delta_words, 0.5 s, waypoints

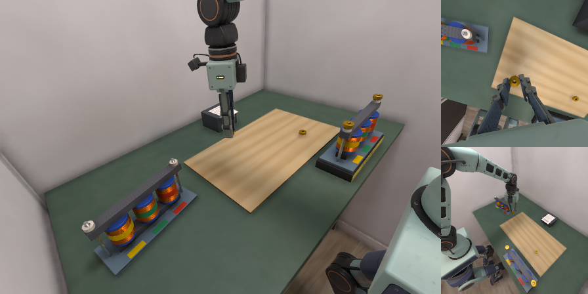R -3 290 508, 0 100 0, 20 0 98, 26. Base. Camera 1276, -5 57 82, 100 9 0

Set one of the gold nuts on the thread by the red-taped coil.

R left 159 up 26 near 61 ccw 15 close 10 B500500500
